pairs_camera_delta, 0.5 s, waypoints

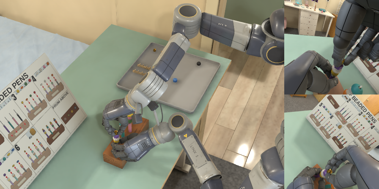R -84 121 1245, 0 72 70, -99 -11 12, 4, tips 15 36 124, 24 55 126, 6 56 125, -10 40 65, -21 39 59. L -88 169 1295, -68 9 73, 56 -58 60, 3, tips 16 -38 124, 21 -54 125, 5 -58 125, -12 -48 120, -27 -52 109. Base. Camera 1111, 0 -72 -70

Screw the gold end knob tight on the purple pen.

R: position x=+0 y=+0 z=+0 rotation rx=+0.4 ry=+22.8 rz=+22.9 grip=-4 thumb thumb_x=+2 thumb_y=+16 thumb_z=-5 index index_x=-1 index_y=-7 index_z=-3 middle middle_x=+0 middle_y=-6 middle_z=-3 ring ring_x=+0 ring_y=+0 ring_z=-6 little little_x=+1 little_y=+1 little_z=-4 | L: position x=+0 y=+0 z=+0 rotation rx=+0.3 ry=+0.0 rz=+0.0 grip=-3 thumb thumb_x=+0 thumb_y=-16 thumb_z=-6 index index_x=+0 index_y=+5 index_z=-2 middle middle_x=+0 middle_y=+11 middle_z=-5 ring ring_x=+0 ring_y=-1 ring_z=+1 little little_x=+0 little_y=+0 little_z=+0 | base forward=+0 left=+0 turn_left=+0.0
